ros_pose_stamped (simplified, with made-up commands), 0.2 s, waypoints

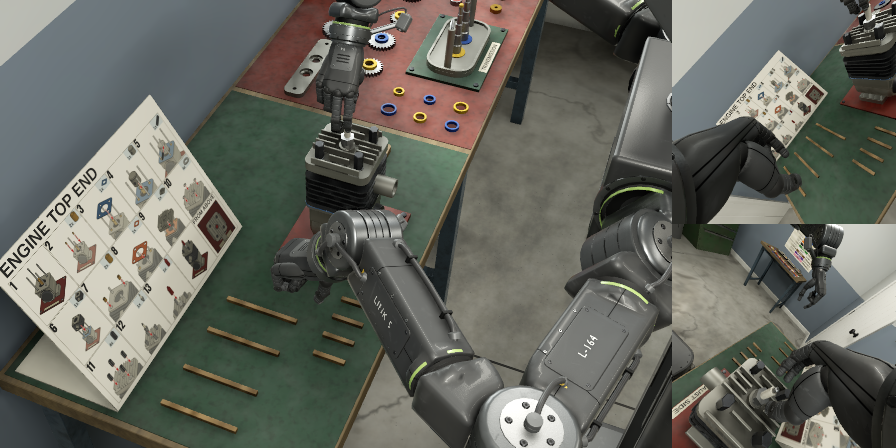R 532 -50 1084, 0 0 -100, -12 99 0, 33, tips 13 16 104, 20 62 105, 5 62 105, -8 33 56, -18 33 50. L 453 288 1071, 0 0 -100, -96 26 0, 14, tips 13 -20 105, 13 -58 106, 5 -36 62, -8 -34 56, -18 -33 50. Base. Camera 150 930 1954, 26 -63 -73, -92 -38 1
right_pose: {position: {x: 0.5322, y: -0.0504, z: 1.0838}, orientation: {x: -0.060, y: 0.998, z: -0.001, w: 0.002}}
right_gripper: {position: 0.0330}
right_thumb: {thumb_x: 0.0127, thumb_y: 0.0165, thumb_z: 0.1044}
right_index: {index_x: 0.0201, index_y: 0.0619, index_z: 0.1053}
right_middle: {middle_x: 0.0052, middle_y: 0.0622, middle_z: 0.1052}
right_ring: {ring_x: -0.0083, ring_y: 0.0335, ring_z: 0.0555}
right_little: {little_x: -0.0181, little_y: 0.0326, little_z: 0.0504}
left_pose: {position: {x: 0.4530, y: 0.2877, z: 1.0715}, orientation: {x: 0.607, y: -0.794, z: 0.000, w: 0.001}}
left_gripper: {position: 0.0142}
left_thumb: {thumb_x: 0.0129, thumb_y: -0.0205, thumb_z: 0.1046}
left_index: {index_x: 0.0129, index_y: -0.0581, index_z: 0.1057}
left_middle: {middle_x: 0.0052, middle_y: -0.0365, middle_z: 0.0619}
left_ring: {ring_x: -0.0084, ring_y: -0.0340, ring_z: 0.0557}
left_little: {little_x: -0.0176, little_y: -0.0332, little_z: 0.0502}
base: {forward: 0.0000, left: 0.0000, turn_left: 0.000}

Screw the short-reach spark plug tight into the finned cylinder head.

right_pose: {position: {x: 0.5316, y: -0.0503, z: 1.0822}, orientation: {x: -0.051, y: 0.999, z: -0.001, w: 0.001}}
right_gripper: {position: 0.0333}
right_thumb: {thumb_x: 0.0124, thumb_y: 0.0159, thumb_z: 0.1049}
right_index: {index_x: 0.0200, index_y: 0.0617, index_z: 0.1051}
right_middle: {middle_x: 0.0050, middle_y: 0.0623, middle_z: 0.1050}
right_ring: {ring_x: -0.0086, ring_y: 0.0335, ring_z: 0.0557}
right_little: {little_x: -0.0179, little_y: 0.0327, little_z: 0.0505}
left_pose: {position: {x: 0.4528, y: 0.2876, z: 1.0716}, orientation: {x: 0.607, y: -0.794, z: 0.000, w: 0.000}}
left_gripper: {position: 0.0141}
left_thumb: {thumb_x: 0.0133, thumb_y: -0.0207, thumb_z: 0.1046}
left_index: {index_x: 0.0128, index_y: -0.0579, index_z: 0.1057}
left_middle: {middle_x: 0.0051, middle_y: -0.0358, middle_z: 0.0615}
left_ring: {ring_x: -0.0084, ring_y: -0.0340, ring_z: 0.0551}
left_little: {little_x: -0.0174, little_y: -0.0332, little_z: 0.0503}
base: {forward: 0.0000, left: -0.0001, turn_left: 0.000}
